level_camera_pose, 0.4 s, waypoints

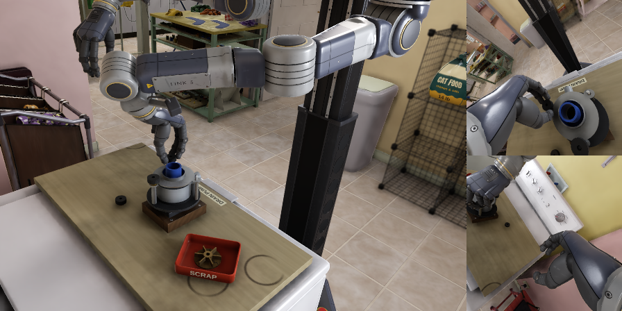R -313 294 924, 0 100 0, -30 0 -95, 46, tips 15 17 124, 23 77 125, 6 77 125, -10 40 66, -22 39 59. L -114 424 728, 0 100 0, -54 0 -84, 21, tips 17 -30 124, 24 -66 126, 6 -65 125, -10 -43 56, -22 -41 51. Base. Camera 567, 4 49 87, 100 -7 0
R422574481500600500470500405046t500500500i500500500m500500500r500500500l500500500 L471606432500600500446500416021t500500500i500500500m500500500r500500500l500500500 B500500500

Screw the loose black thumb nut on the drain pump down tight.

R422574481500600500470500404046m500501500 L472605432500600500531500405026t500502500i499497500m500497500r500502504l500501503
